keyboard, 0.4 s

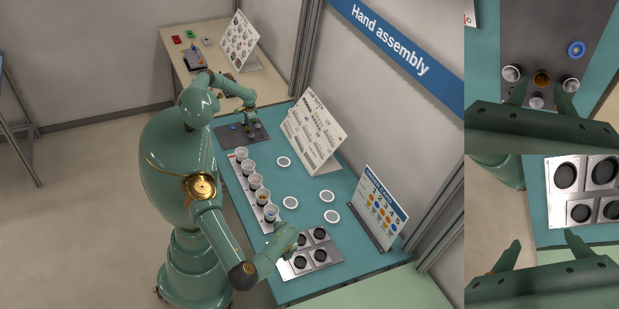R 213 1393 715, -1 100 0, 89 1 45, 85. L 116 1483 1619, 0 100 0, -31 0 95, 49. Base. Camera 1547, 1 73 68, 100 -2 0

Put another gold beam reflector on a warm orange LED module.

L> f19
